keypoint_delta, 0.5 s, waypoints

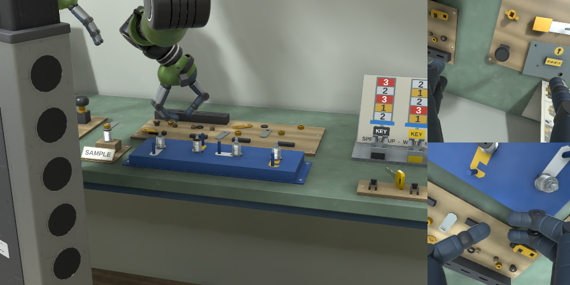R -82 483 1434, 6 100 2, -94 6 -34, 18, tips 0 -18 129, 12 18 130, -12 17 130. L -368 337 1613, 14 99 -2, -98 15 10, 126, tips 0 75 145, 12 -74 147, -12 -74 147. Base. Camera 552, -1 35 94, 100 1 0

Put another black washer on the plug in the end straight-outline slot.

R436525653492502496484498493t500500500i500500500m500500500 L500500501 B500500500
